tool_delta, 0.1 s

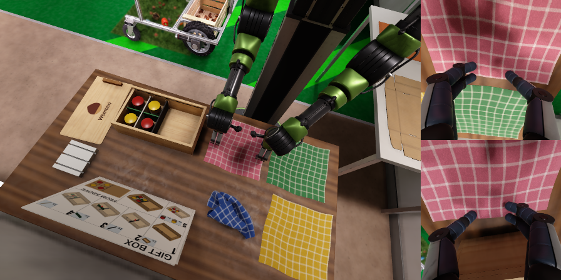R 91 776 379, -2 100 -5, -34 -5 -94, 49, tips 0 -34 145, 12 33 147, -12 33 146. L 286 776 310, -2 100 -4, 34 5 94, 50, tips 0 34 145, 12 -33 146, -12 -33 146. Base. Camera 813, 6 91 41, 100 -7 0

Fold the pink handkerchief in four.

R500498512505500499500t500500500i500500500m500500500 L500501512496500500501t500500500i500500500m500500500 B500500500
